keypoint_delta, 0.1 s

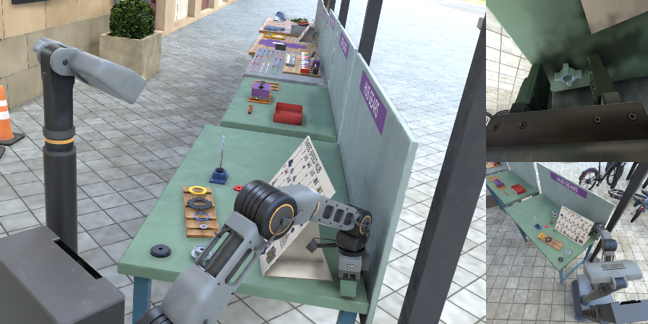R 359 747 1079, 12 99 -3, 21 0 98, 50. Base. Camera 1617, 4 37 93, 99 -11 0

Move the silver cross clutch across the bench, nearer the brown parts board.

R500506500499500499499500499
